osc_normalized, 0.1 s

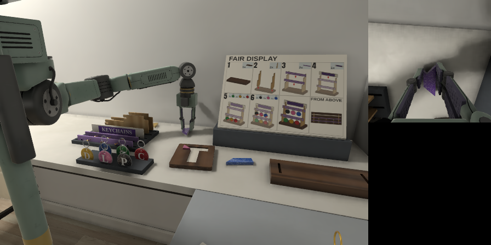R 784 -169 830, 0 0 -100, 16 -99 0, 28. Base. Camera -95 -554 1148, 87 40 -30, 41 -91 -1

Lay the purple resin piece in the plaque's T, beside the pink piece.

[-0.058, -0.038, 0.076, 0.000, -0.001, -0.156, 0.63, 0.000, 0.000, 0.000]
